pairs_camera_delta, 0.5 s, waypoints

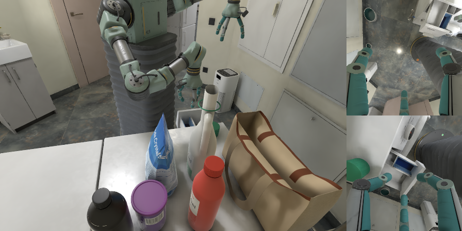R 86 -75 884, -2 78 62, -21 -61 76, 62, tips 0 -39 147, 33 20 147, -34 19 146. L 293 -434 954, -2 79 61, -54 51 -68, 142, tips 0 82 147, 71 -41 147, -71 -41 147. Camera 1432, 2 -79 -61

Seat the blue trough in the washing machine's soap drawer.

done
